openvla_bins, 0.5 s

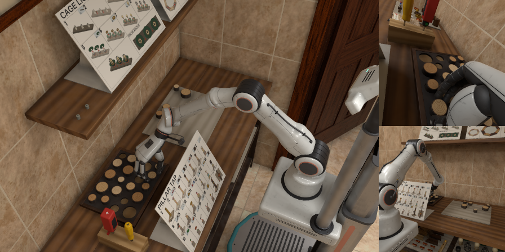R -172 221 1801, 5 79 62, -85 35 -38, 36, tips 22 36 177, 34 94 179, 9 94 178, -14 60 80, -31 60 73. Base. Camera 1523, 1 -67 -74

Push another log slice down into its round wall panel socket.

128 112 112 129 127 129 85 128 125 128 128 132 128 128 132 128 128 128 130 128 127 130 128 128 128
